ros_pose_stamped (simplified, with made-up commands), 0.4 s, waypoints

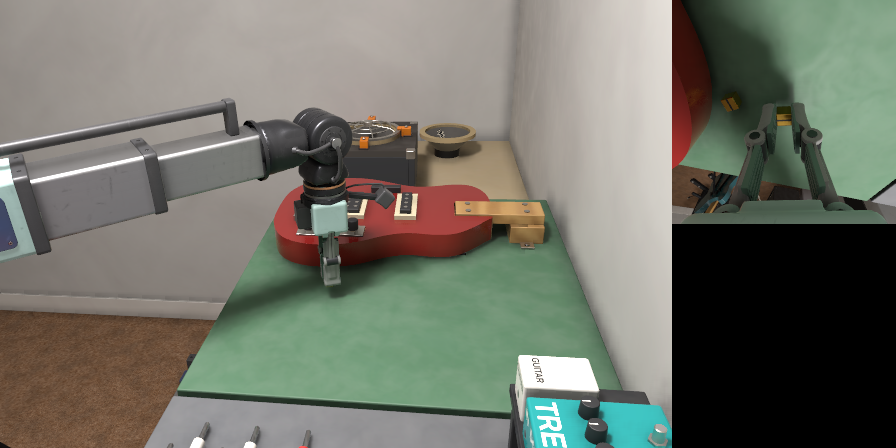R 482 -547 42, 0 0 -100, -93 -37 0, 14. Base. Camera -322 -708 526, 88 16 -44, 16 -99 -5
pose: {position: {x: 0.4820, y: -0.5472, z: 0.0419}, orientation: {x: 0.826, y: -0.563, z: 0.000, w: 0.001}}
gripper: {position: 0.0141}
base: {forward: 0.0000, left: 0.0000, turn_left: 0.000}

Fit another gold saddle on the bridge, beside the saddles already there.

pose: {position: {x: 0.5739, y: -0.5179, z: 0.1052}, orientation: {x: 0.940, y: -0.341, z: -0.002, w: 0.001}}
gripper: {position: 0.0003}
